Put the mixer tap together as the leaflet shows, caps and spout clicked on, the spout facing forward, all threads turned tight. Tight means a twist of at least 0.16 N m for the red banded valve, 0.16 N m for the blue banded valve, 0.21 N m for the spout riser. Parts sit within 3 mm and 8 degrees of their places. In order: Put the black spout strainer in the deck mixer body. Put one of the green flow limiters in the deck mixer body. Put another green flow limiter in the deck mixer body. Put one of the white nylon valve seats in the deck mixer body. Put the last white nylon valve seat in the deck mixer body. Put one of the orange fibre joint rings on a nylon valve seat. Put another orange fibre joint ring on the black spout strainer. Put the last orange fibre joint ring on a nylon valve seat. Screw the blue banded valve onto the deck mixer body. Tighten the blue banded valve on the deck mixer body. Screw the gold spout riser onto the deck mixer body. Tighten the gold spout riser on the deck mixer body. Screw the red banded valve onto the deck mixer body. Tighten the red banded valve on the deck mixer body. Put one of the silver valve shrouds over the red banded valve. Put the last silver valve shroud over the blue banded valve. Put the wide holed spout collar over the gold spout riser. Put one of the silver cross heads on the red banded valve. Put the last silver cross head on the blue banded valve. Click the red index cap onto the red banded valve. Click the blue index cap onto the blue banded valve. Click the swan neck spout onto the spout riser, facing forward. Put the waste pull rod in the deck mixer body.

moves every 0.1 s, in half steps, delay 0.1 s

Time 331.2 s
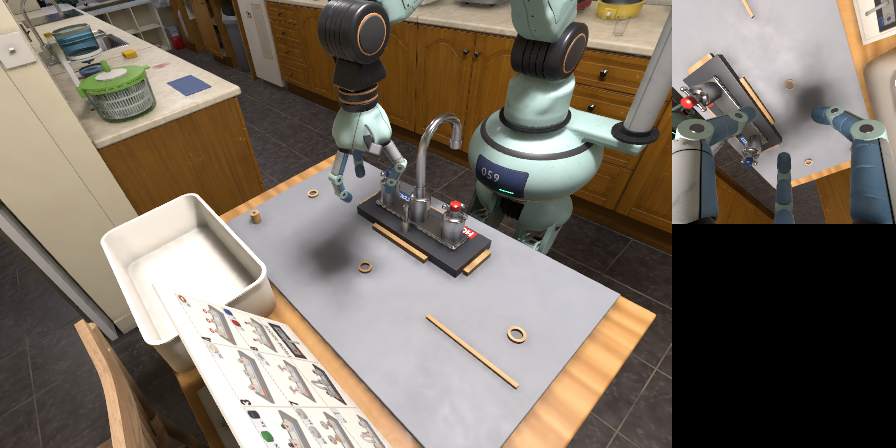C542 R499595382500600500406500535069t500457646i537521646m463522646e564504432

done
